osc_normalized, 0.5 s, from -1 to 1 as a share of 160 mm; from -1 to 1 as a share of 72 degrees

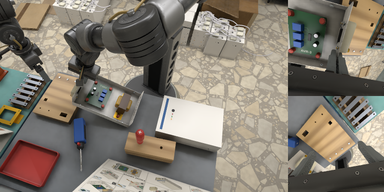R 553 -196 183, 0 0 -100, -21 -98 0, 109. L 466 -51 132, 10 -30 -95, 28 -90 32, 3. Base. Camera 708 425 794, -42 -28 -86, -56 83 0

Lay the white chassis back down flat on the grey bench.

[0.000, 0.000, 0.000, 0.000, 0.000, 0.000, -0.98, -0.045, 0.147, -0.231, 0.121, 0.038, 0.002, 1.00, 0.000, 0.000, 0.001]
